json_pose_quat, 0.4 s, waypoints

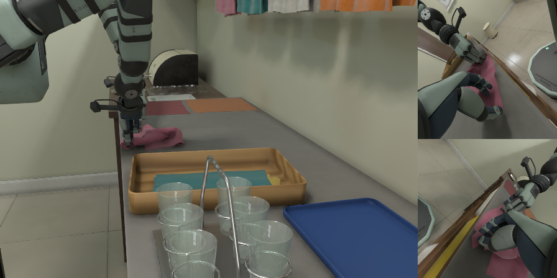R 324 -11 12, -1 -1 -100, 12 99 -1, 0, tips 13 33 104, 20 46 105, 5 45 105, -8 34 53. L 362 144 20, 1 -1 -100, 0 100 -1, 37, tips 12 -13 104, 20 -65 105, 5 -60 105, -9 -34 55. Base. Camera 236 -1071 342, 28 92 -29, 96 -29 0
{"right": {"position": [0.324, -0.011, 0.012], "rotation": [0.003, -0.061, -0.998, 0.003], "gripper": 0.000, "thumb": [0.013, 0.033, 0.104], "index": [0.020, 0.046, 0.105], "middle": [0.005, 0.045, 0.105], "ring": [-0.008, 0.034, 0.053]}, "left": {"position": [0.362, 0.144, 0.020], "rotation": [0.004, -0.002, 1.000, -0.003], "gripper": 0.037, "thumb": [0.012, -0.013, 0.104], "index": [0.020, -0.065, 0.105], "middle": [0.005, -0.060, 0.105], "ring": [-0.009, -0.034, 0.055]}, "base": [0.000, 0.000, 0.000]}

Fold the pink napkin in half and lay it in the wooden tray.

{"right": {"position": [0.324, -0.011, 0.011], "rotation": [0.002, -0.061, -0.998, 0.004], "gripper": 0.002, "thumb": [0.012, 0.032, 0.104], "middle": [0.005, 0.046, 0.105], "ring": [-0.008, 0.034, 0.054]}, "left": {"position": [0.360, 0.141, 0.026], "rotation": [0.002, 0.062, 0.998, -0.004], "gripper": 0.036, "thumb": [0.013, -0.015, 0.105], "index": [0.020, -0.063, 0.106], "middle": [0.005, -0.063, 0.105]}}
